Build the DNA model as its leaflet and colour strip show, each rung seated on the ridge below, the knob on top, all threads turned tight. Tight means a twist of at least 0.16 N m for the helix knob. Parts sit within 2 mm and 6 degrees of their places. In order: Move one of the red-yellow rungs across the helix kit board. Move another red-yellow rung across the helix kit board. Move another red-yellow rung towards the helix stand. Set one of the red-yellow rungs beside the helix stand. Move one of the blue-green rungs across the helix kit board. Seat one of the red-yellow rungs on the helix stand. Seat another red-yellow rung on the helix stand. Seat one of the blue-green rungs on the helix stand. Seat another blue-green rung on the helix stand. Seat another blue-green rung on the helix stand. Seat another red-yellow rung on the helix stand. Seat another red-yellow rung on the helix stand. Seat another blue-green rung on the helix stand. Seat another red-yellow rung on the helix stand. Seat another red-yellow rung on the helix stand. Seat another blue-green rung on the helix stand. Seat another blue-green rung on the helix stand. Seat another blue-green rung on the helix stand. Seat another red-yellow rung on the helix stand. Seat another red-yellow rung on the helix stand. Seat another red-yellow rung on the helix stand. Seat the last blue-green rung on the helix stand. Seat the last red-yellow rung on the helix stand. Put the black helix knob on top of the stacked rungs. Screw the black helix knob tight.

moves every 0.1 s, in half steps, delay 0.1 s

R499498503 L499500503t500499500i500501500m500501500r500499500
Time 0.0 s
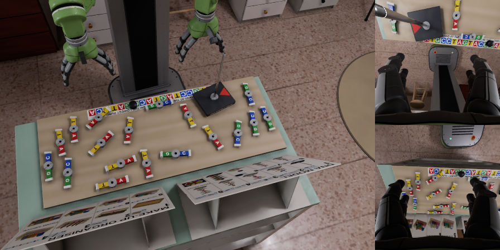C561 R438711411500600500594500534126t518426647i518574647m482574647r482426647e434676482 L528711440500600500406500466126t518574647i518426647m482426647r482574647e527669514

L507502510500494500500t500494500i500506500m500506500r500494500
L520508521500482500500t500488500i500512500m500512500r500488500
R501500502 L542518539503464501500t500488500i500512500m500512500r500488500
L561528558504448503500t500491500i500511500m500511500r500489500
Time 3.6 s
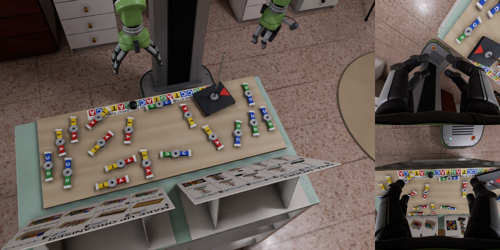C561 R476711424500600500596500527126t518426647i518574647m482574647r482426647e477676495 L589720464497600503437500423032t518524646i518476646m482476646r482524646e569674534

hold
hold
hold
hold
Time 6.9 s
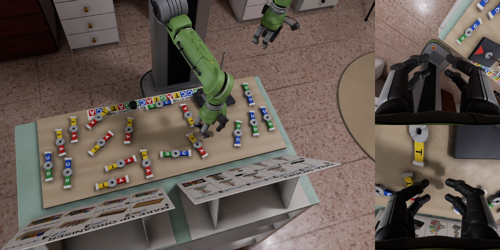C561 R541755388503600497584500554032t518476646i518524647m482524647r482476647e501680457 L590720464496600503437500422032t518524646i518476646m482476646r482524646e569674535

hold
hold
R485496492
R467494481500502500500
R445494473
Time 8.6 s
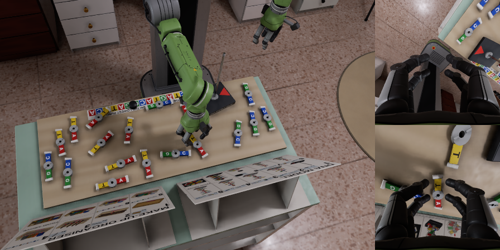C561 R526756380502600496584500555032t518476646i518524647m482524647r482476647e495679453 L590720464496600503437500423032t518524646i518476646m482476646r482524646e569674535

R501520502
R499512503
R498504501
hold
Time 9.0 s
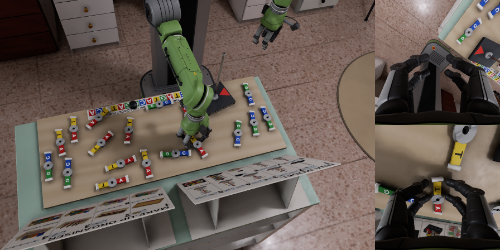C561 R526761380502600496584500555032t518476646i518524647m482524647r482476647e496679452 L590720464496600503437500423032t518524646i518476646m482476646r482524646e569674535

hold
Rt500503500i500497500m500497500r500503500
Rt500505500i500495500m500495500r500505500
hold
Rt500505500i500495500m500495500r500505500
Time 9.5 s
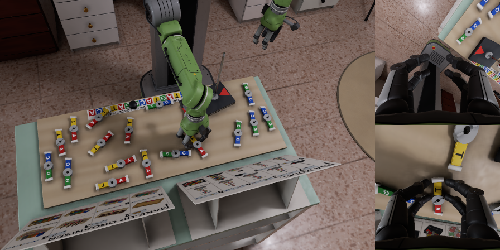C561 R526761380502600496584500555027t518479646i518522647m482522647r482478647e496679452 L590720464496600503437500423032t518524646i518476646m482476646r482524646e569674535

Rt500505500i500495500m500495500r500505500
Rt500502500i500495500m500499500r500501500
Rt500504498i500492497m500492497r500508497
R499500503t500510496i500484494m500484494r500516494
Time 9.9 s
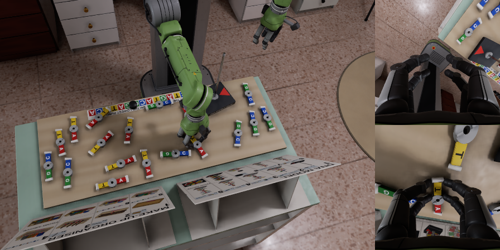C561 R526761380503600496584500555021t518482647i518519647m482519647r482481647e496679452 L590720464496600503437500423032t518524646i518476646m482476646r482524646e569674535

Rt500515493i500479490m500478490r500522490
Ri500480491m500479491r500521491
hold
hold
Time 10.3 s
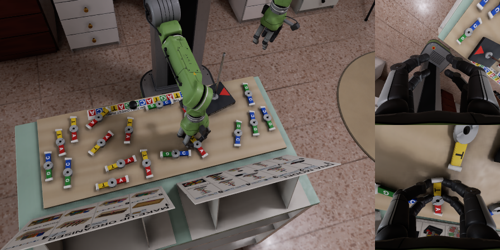C561 R526761380502600496584500555018t518483646i518517646m482517646r482483646e496679452 L590720464496600503437500423032t518524646i518476646m482476646r482524646e569674535

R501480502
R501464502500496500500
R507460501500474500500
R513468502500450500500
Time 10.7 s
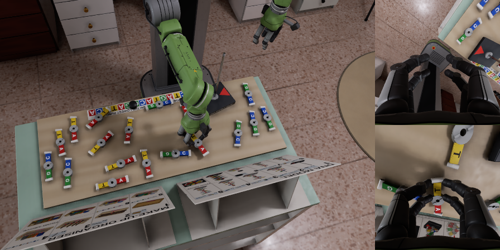C561 R526756380503600496582500557017t518483646i518517646m482517646r482483646e496679453 L590720464496600503437500423032t518524646i518476646m482476646r482524646e569674535

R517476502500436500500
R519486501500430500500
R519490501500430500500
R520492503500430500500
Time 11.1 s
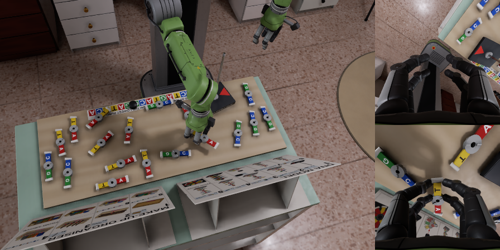C561 R529753380504600497553500585017t518483646i518517646m482517646r482483646e497677452 L590720464496600503437500423032t518524646i518476646m482476646r482524646e569674535

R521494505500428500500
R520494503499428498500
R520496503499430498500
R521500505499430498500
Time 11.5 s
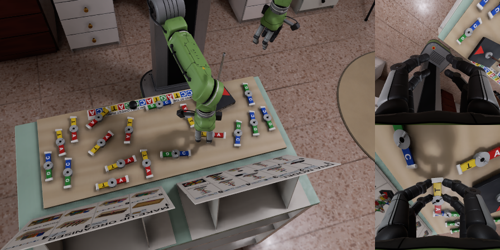C561 R534751381505600500498500600017t518483646i518517646m482517646r482483646e499675450 L590720464496600503437500423032t518524646i518476646m482476646r482524646e569674535

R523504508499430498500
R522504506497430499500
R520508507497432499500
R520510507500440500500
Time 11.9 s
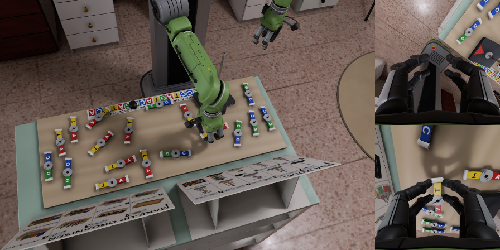C561 R539752382505600502449501586017t518483646i518517646m482517646r482483646e502673448 L590720464496600503437500423032t518524646i518476646m482476646r482524646e569674535

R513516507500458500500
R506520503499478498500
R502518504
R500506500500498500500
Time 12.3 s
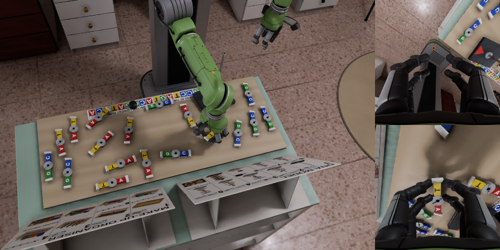C561 R542756383505600503428501569017t518483646i518517646m482517646r482483646e504671446 L590720464496600503437500423032t518524646i518476646m482476646r482524646e569674535

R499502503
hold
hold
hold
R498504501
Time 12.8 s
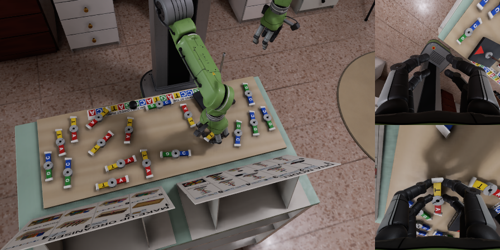C561 R542757383504600503428501569017t518483646i518517646m482517646r482483646e505671446 L590720464496600503437500423032t518524646i518476646m482476646r482524646e569674535

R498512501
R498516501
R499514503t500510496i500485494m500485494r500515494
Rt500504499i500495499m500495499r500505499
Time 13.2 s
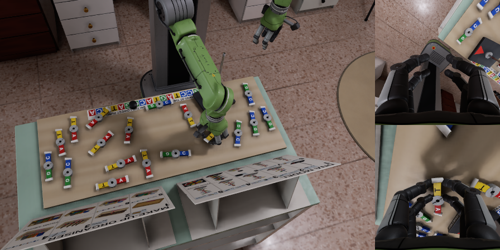C561 R542759383504600503428501569017t518483646i518517646m482517646r482483646e505670445 L590720464496600503437500423032t518524646i518476646m482476646r482524646e569674535

R497502504t500499500i500501500m500501500r500499500
Rt500499500i500501500m500501500r500499500
Rt500498500i500502500m500501500r500498500
Rt500498500i500502500m500502500r500498500
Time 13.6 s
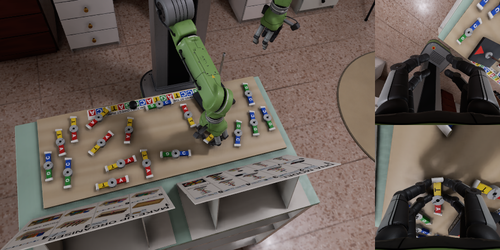C561 R542761383504600503428501569021t518481646i518519646m482519646r482481647e505671445 L590720464496600503437500423032t518524646i518476646m482476646r482524646e569674535

Rt500496500i500504500m500504500r500496500
hold
Ri500502500m500502500r500498500
hold
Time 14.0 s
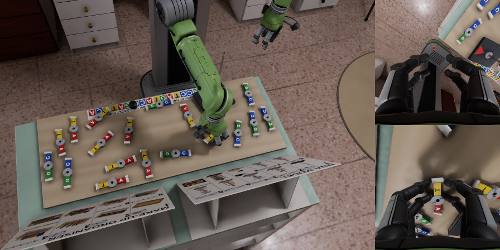C561 R542761383505600503428501569028t518478646i518522646m482522647r482477647e505671445 L590720464496600503437500423032t518524646i518476646m482476646r482524646e569674535

R499496503
R498486501
R498474501i500501500
R498468501t500499500m500501500r500499500
R499468503i500502500
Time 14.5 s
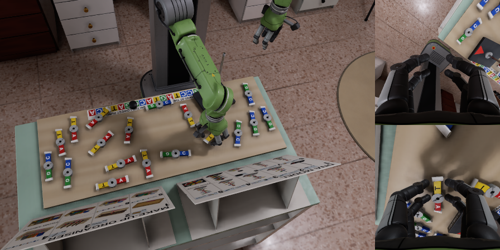C561 R542758383505600503428501569029t518477646i518522646m482523647r482477647e505671445 L590720464496600503437500423032t518524646i518476646m482476646r482524646e569674535

R499480503
R499492503
hold
hold
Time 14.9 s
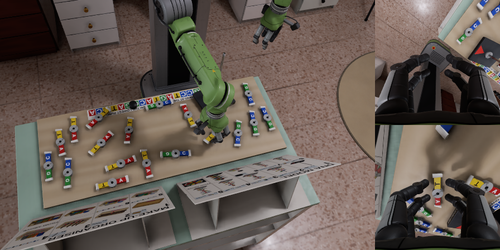C561 R542754383505600503428501569032t518476646i518524646m482524647r482476647e504671447 L590720464496600503437500422032t518524646i518476646m482476646r482524646e569674535

R480496504500510500500
R456494508500522500500
R425492513500540500500
R403488514500552500500
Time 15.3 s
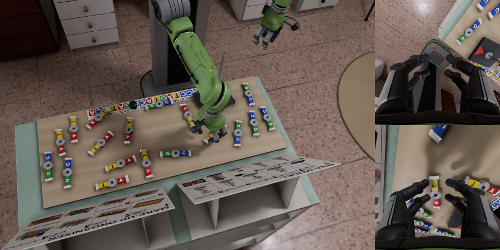C561 R538754383505600503433501574032t518476646i518524646m482524647r482476647e501673449 L590721464496600503437500423032t518524646i518476646m482476646r482524646e569674535

R389488517500560500500
R386488516501562502500
R385488515501562502500
R385490515501562502500
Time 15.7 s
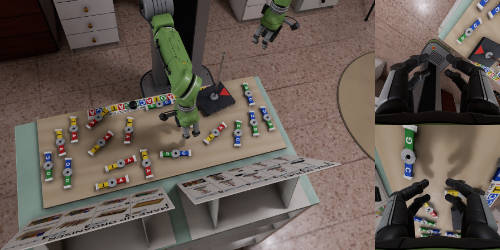C561 R516751386506600500468502595032t518476646i518524646m482524647r482476647e490680459 L590720465496600503437500422032t518524646i518476646m482476646r482524646e569674535

R387492514503562501500
R385494515503560501500
R384496513501560502500
R385498515501558502500
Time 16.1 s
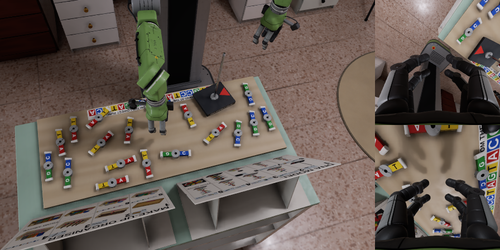C561 R492749388506600499512501599032t518476646i518524646m482524647r482476647e481683466 L590720464496600503437500422032t518524646i518476646m482476646r482524646e569674534

R384500513501556502500
R386502512501556502500
R386506512501554502500
R388506511501552502500
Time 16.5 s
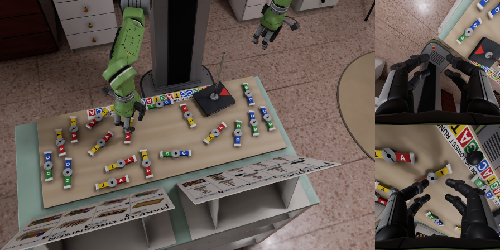C561 R471749390505600497547500588032t518476646i518524646m482524647r482476647e474684469 L590720464496600503437500422032t518524646i518476646m482476646r482524646e569674534

R386510512501552502500
R388510511501552502500
R388510511501550502500
R389510510501548502500
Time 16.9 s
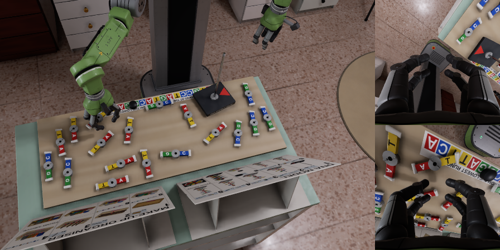C561 R444752392504600496580499560032t518476646i518524646m482524647r482476647e467684467 L590720464496600503437500422032t518524646i518476646m482476646r482524646e569674534

R395510512501546502500
R405510510501542502500
R433506507499532503500
R460502506499518503500
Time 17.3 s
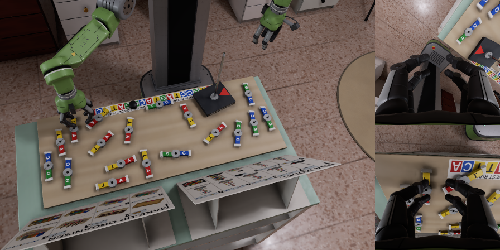C561 R422754393502600496595499530032t518476646i518524646m482524647r482476647e458682463 L590720464496600503437500422032t518524646i518476646m482476646r482524646e569674534

R481498503499508503500
R495498503500504500500
hold
hold
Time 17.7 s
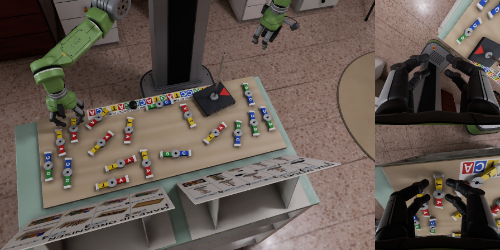C561 R416755394502600496598499521032t518476646i518524646m482524647r482476647e455682462 L590720464496600503437500423032t518524646i518476646m482476646r482524646e569674534

hold
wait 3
R504496503
hold
hold
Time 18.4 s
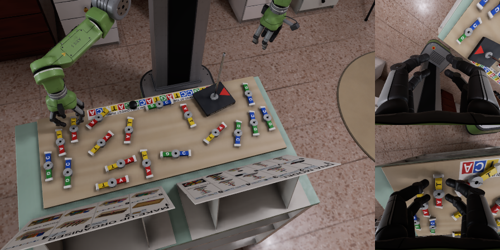C561 R416755394502600496598499521032t518476646i518524646m482524647r482476647e455682462 L590720464497600503437500423032t518524646i518476646m482476646r482524646e569674534

hold
R503506501
R505514502
R505522502
R504524503
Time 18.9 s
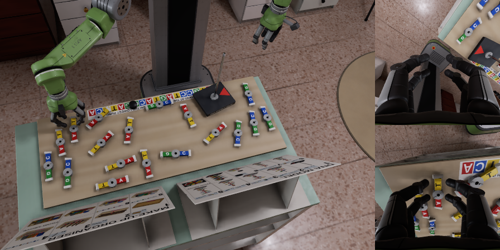C561 R417756394502600496598499521032t518476646i518524646m482524647r482476647e455682461 L590720464497600503437500423032t518524646i518476646m482476646r482524646e569674534

R504520503
R501512502
R501506502
hold
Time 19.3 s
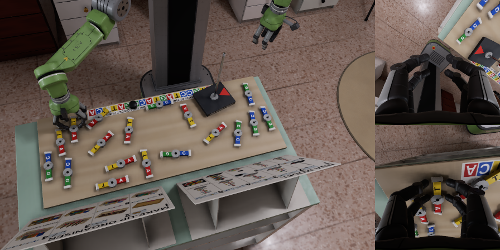C561 R417761394502600496598499521032t518476646i518524646m482524647r482476647e455682461 L590720464496600503437500423032t518524646i518476646m482476646r482524646e569674534

hold
Rt500502500i500498500m500497500r500503500
Rt500504500i500496500m500495500r500505500
hold
Rt500504500i500496500m500495500r500505500
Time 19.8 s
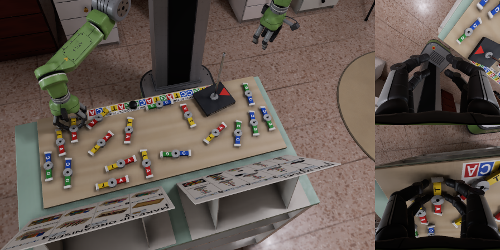C561 R417761394502600496598499521030t518477646i518523646m482522647r482478647e455682461 L590720464496600503437500423032t518524646i518476646m482476646r482524646e569674534

Rt500504500i500496500m500495500r500505500
Rt500504500i500496500m500499500r500501500
Rt500504500i500496500
Rt501500500i500499500m500497499r500503499
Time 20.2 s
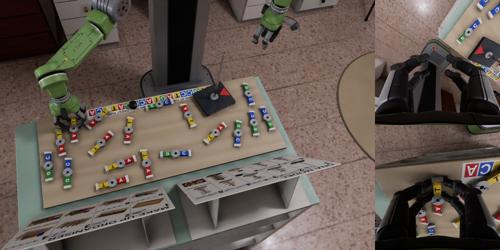C561 R417761394501600496598499521021t518482647i518519647m482520647r482480647e455682461 L590720464496600503437500423032t518524646i518476646m482476646r482524646e569674534

Rt500506498i500492497m500488496r500512496
Rt500511495i500484493m500480492r500520492
Rt500515494i500479491m500476490r500524490
hold
Rm500478491
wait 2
R501478502
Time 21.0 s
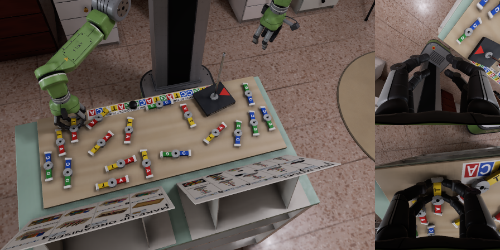C561 R417761394502600496598499521017t518484646i518517646m482517646r482482646e455682461 L590720464497600503437500423032t518524646i518476646m482476646r482524646e569674534

R505456504500494500500
R523436513498472501500
R549430523498452501500
R575434530500452500500e542498543 Le500502500
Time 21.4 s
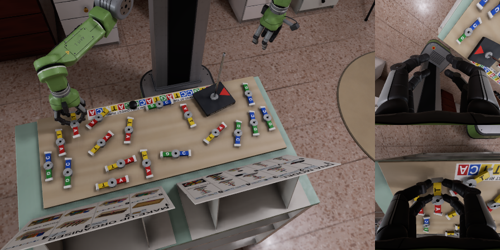C561 R420752395502600495594500534017t518484646i518517646m482517646r482482646e457682464 L590720464497600503437500423032t518524646i518476646m482476646r482524646e569674534

R594446531502468499500
R607464529502500499500
R612484526502530499500
R607500522499554498500
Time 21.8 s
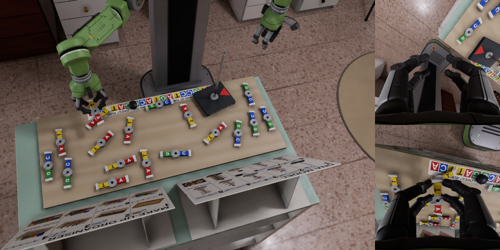C561 R437742401502600495588501548017t518484646i518517646m482517646r482482646e467683474 L590720464496600503437500422032t518524646i518476646m482476646r482524646e569674534

R600510516499568498500
R592516514501574497500
R586518512501576497500
R583520514499576498500
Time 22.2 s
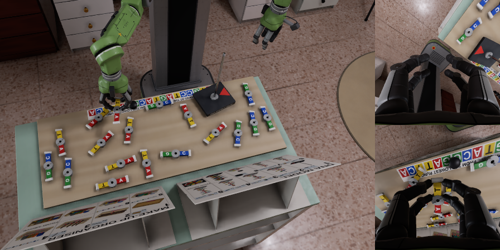C561 R460744404499600495600501498017t518484646i518517646m482517646r482482646e474687483 L590720464497600503437500423032t518524646i518476646m482476646r482524646e569674534

R582520513499576498500
R582520513499576498500
R583518510499574498500
R581518511499574498500
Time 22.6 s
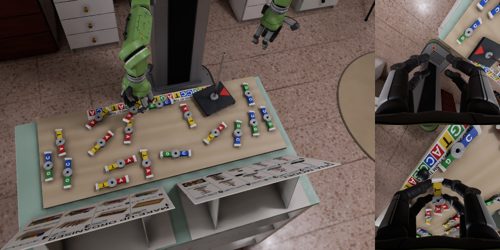C561 R477748407496600496584501446017t518484646i518517646m482517646r482482646e477690487 L590720464496600503437500423032t518524646i518476646m482476646r482524646e569674534

R581518511499576498500
R579518512501574497500
R572518511501566497500
R550522509499548498500
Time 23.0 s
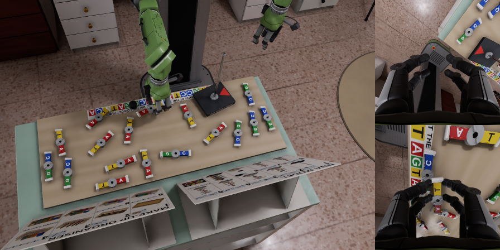C561 R494752409494600498545501411017t518484646i518517646m482517646r482482646e480692486 L590720464496600503437500423032t518524646i518476646m482476646r482524646e569674534

R528524505499526498500
R511518503499512498500
R502510504
hold
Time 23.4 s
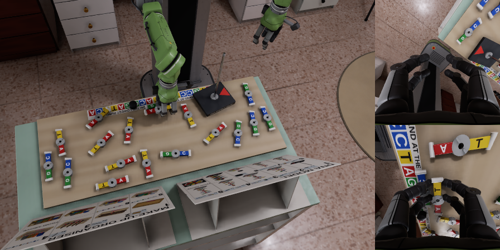C561 R500757410494600499528501404017t518484646i518517646m482517646r482482646e481692485 L590720464496600503437500423032t518524646i518476646m482476646r482524646e569674534

R498500501
hold
hold
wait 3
R496498502
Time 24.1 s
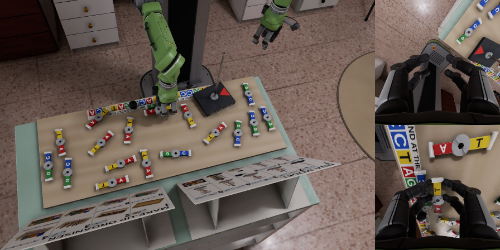C561 R500757410495600499528500404017t518484646i518517646m482517646r482482646e481692485 L590720464496600503437500422032t518524646i518476646m482476646r482524646e569674534

hold
hold
hold
R501506502
R501514502
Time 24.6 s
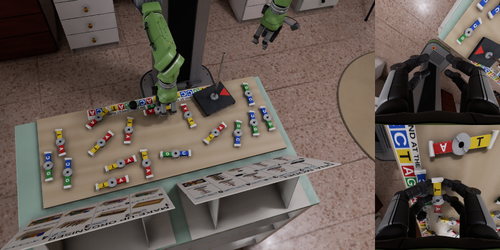C561 R499757410495600499528500404017t518484646i518517646m482517646r482482646e481692485 L590720464496600503437500422032t518524646i518476646m482476646r482524646e569674534

R499516503
R499514503t500510496i500486495m500483494r500517494
Rt500503499i500495499m500494499r500506499
R501502502t500499500i500501500m500501500r500499500
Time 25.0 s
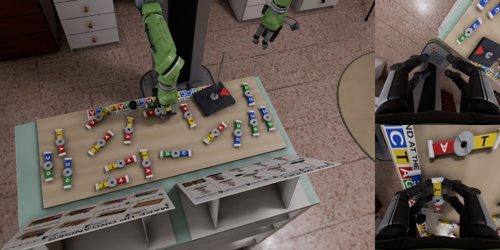C561 R499760410495600499528500404017t518484646i518517646m482518646r482482646e481693485 L590720464496600503437500423032t518524646i518476646m482476646r482524646e569674534

R499500503t500499500i500501500r500499500
Rt500498499i500502499m500501499r500498499
Rt500498500i500502500m500502500r500498500
Rt500496500i500504500m500504500r500496500
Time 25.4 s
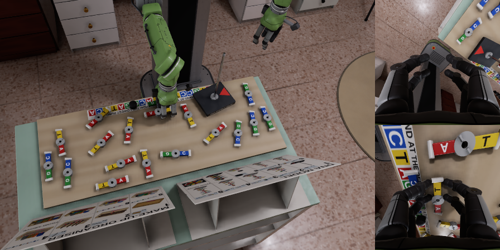C561 R499761410495600499528500404021t518481646i518519646m482520647r482480647e481693485 L590720464496600503437500423032t518524646i518476646m482476646r482524646e569674534

hold
Ri500502500r500497500
hold
R501496502
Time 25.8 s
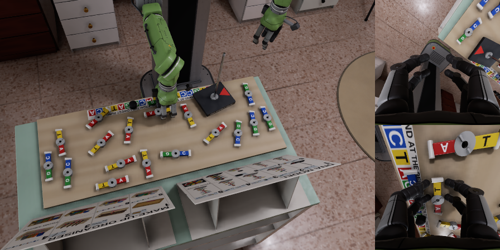C561 R499761410495600499528500404029t518478646i518522646m482523647r482477647e481693485 L590720464496600503437500423032t518524646i518476646m482476646r482524646e569674534

R500486500
R498474501i500501500
R499468503t501499501
R499470503
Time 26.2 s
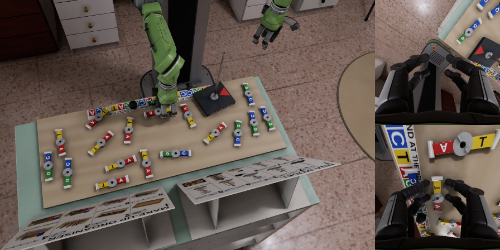C561 R499758410495600499528500404029t518478646i518522646m482524647r482476647e481693485 L590720464496600503437500423032t518524646i518476646m482476646r482524646e569674534

R499482503i500501501
R500492500t500499500
hold
hold
